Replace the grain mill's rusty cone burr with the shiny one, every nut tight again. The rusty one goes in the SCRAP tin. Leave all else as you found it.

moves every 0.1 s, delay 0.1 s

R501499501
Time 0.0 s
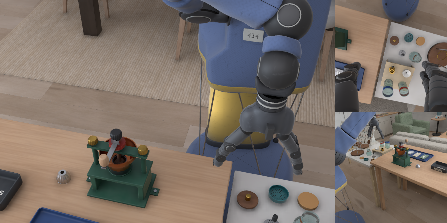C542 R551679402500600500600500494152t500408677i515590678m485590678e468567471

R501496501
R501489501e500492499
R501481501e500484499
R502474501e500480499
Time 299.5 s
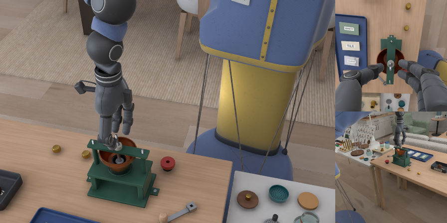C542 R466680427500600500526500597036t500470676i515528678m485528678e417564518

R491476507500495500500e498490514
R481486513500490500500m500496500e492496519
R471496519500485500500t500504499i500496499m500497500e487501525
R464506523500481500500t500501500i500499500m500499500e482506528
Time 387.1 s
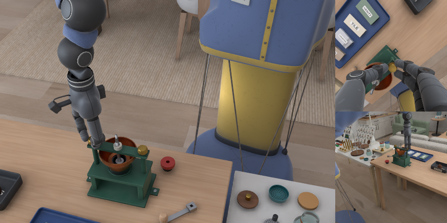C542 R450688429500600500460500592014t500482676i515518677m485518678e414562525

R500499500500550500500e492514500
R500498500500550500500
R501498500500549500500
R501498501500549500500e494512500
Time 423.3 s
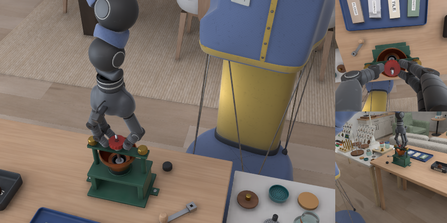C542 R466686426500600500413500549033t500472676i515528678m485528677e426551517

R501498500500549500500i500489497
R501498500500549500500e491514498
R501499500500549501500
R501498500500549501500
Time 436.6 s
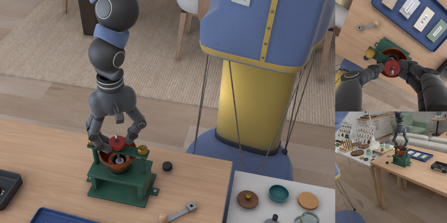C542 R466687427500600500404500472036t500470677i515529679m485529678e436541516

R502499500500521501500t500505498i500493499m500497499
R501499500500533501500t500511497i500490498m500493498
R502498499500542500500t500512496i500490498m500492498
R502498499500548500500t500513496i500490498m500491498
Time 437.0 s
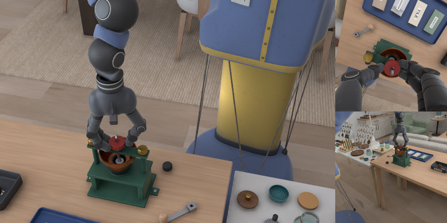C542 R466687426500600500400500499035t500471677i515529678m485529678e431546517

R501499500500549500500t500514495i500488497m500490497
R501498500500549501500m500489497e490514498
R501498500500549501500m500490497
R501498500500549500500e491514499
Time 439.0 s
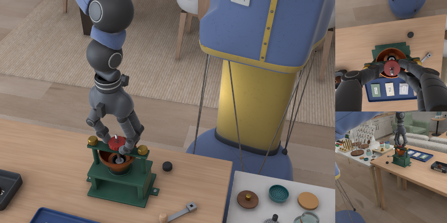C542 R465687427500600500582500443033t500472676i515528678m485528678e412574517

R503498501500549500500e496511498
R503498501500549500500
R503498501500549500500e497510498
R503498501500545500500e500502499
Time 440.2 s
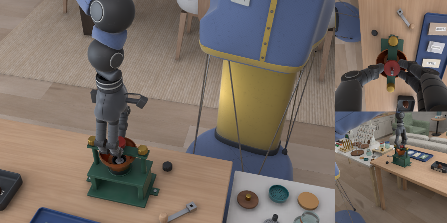C542 R466687427500600500475500403033t500472676i515528678m485528678e413572517

Rt500498500i500502500m500502500
Rt500497500i500503500m500503500
Ri500503500m500503500
hold
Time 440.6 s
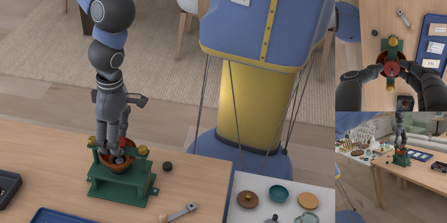C542 R466687427500600500475500403039t500468677i515530678m485530678e413572517

Rt500499500i500502500m500501500
R500499502t500499500
Rt500499500
Rt500499500
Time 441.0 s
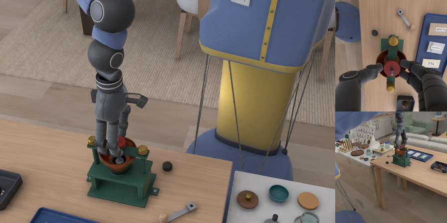C542 R466687427500600500475500403043t500467677i515532678m485532678e413573517

Rm500501500
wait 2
R501493501
R501486501e502493502
R502479500e507482504
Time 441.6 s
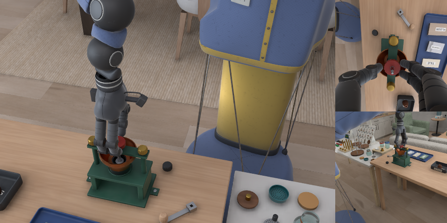C542 R466685427500600500475500403044t500466677i515532678m485533678e413572518

R502476500e511475505
R502479501e508481505
R501485501e503491503
R501492500
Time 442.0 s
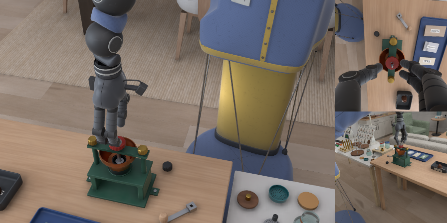C542 R466676427500600500475500403044t500466677i515532678m485533678e416562520

hold
hold
hold
hold
hold
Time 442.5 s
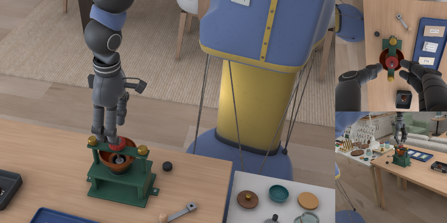C542 R466676427500600500475500403044t500466677i515532678m485533678e417562520

hold
R502498500
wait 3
Rt500497501i500503501m500503501
Rt500483505i500517504m500517504
Rt500467505i500532504m500534505
Rt500452501i500548500m500549500
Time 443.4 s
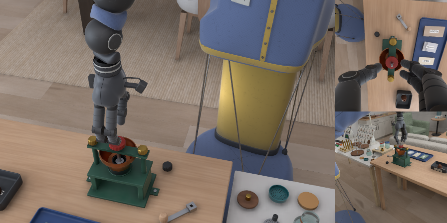C542 R466676427500600500475500403062t500457680i515541681m485542681e417562520

Rt500460496i500543496
Rt500475495m500527495
Rt500486496
hold
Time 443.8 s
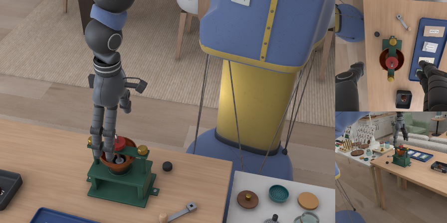C542 R466676427500600500475500403152t500412678i515588679m485587679e417562520

hold
R502490501t500509500i500492500m500492500
R504483500t500513500i500488500m500488500
R510484497500497500500
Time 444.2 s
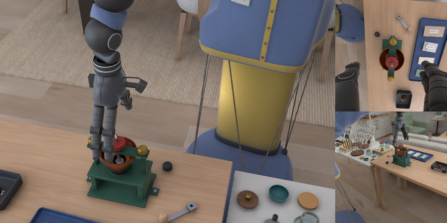C542 R466673427500600500475500403151t500412678i515585679m485586679e417560521

R516492494501495500500t500509499i500490499m500491499
R521498492501494500500t500507499i500489499m500490499
R523500491500493500500t500507500i500489500m500490500e512498485
R523500492499493500500t500506500i500488500m500489500e512497486
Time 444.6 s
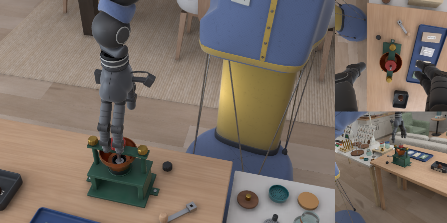C542 R473671424500600501483501402124t500424677i515571678m485572678e422559515

R523500492499493500500t500507500i500487500m500488500
R524501492500493500500t500507500i500488500m500489500
R524502491500494500500t500508500i500488500m500489500
R524502491500494500500t500508500i500488499m500488500
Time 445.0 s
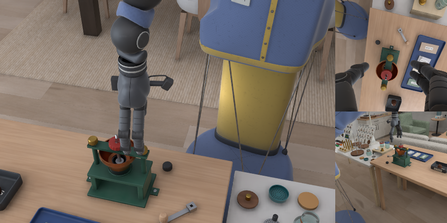C542 R481672421500600500492500400105t500432677i515558678m485560678e426558510

R523503492500493500500t500509500i500488495m500488499e512501485
R523504492500493500500t500509499i500488489m500488493e512500485
R523505492499493500500t500510499i500486483m500488487e511502485
R523506492499493500500t500509500i500489487m500487484e511504484
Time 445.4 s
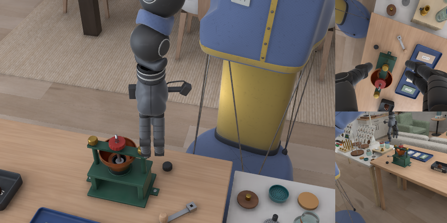C542 R491673417500600501502501400080t500441677i515543673m485546676e432557503

R522507492500493500500t500511494i500489492m500489488e511505484
R522507492500493500500t500512490i500490498m500490494e512505484
R521508492500493500500t500512486i500494500m500491498e511506485
R520511493500493500500t500513487i500495500m500494499e510508485
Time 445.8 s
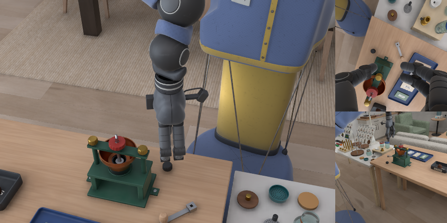C542 R500677413499600500513500401052t500455672i515529660m485531661e438558496

R518514494500493500500t500510492i500498500m500496500e508509485
R515517495500493500500t500508496m500498500e506511486
R512519496499494499500t500506499e504512488
R510522498499494499500t500505500
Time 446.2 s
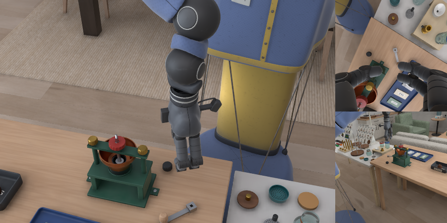C542 R508683410499600501523501403033t500469659i515524660m485525660e443561490

R509521498500493500500t500504500
R509521498500493500500
R508522498499493500500
R506522498499493500500e504512490
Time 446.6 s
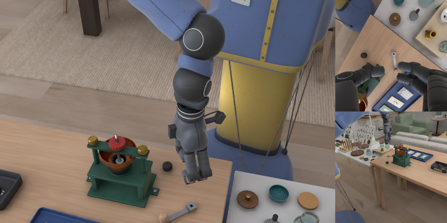C542 R512693409500600501533501406028t500474659i515524660m485524660e445566485

R506522499500493500500
R505522499500493500500
R504523499500493500500
R504522499499494500500
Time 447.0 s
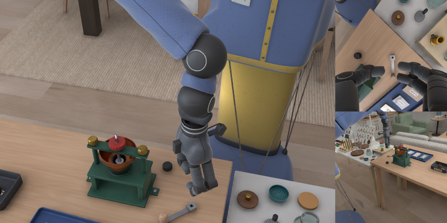C542 R514705408500600501544501410028t500474659i515524660m485524660e447573480

R504523500499494500500e503514491
R504523500500495500500
R503524500500496500500
R502522500
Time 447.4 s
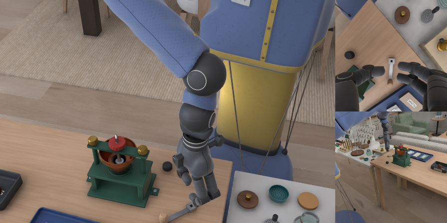C542 R515714407500600500551500414028t500474659i515524660m485524660e448577477

R501517501
R501509501
hold
hold
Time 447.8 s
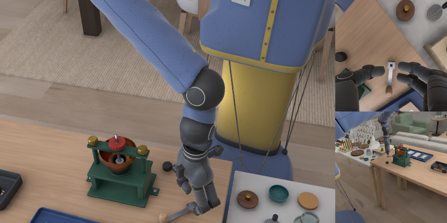C542 R515722407500600500552500415028t500474659i515524660m485524660e448583474

hold
hold
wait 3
R500506500500502500500
R499514500500503500500e500511496
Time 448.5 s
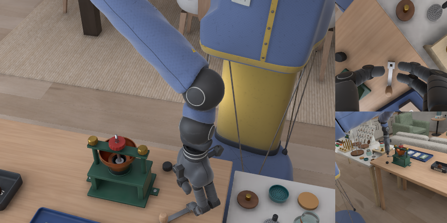C542 R515723407500600500551500414028t500474659i515524660m485524660e447583474

R499519500e502513494
R501519500
R501515500
R501511500
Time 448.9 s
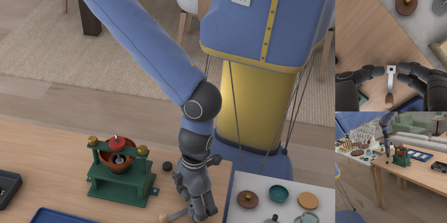C542 R514731407500600501550500413028t500474659i515524660m485524660e448588472

R501505501
hold
R501499501
Rt500503500i500496500m500496500
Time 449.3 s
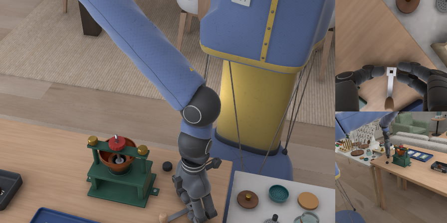C542 R514733407500600500550500413027t500474659i515524660m485524660e448590472

Rt500511500i500489500m500489500
Rt500501500i500499500m500499500
Rt500502499i500498499m500498499
Rt500505496i500495497m500496497
Rt500511493i500491495m500491495
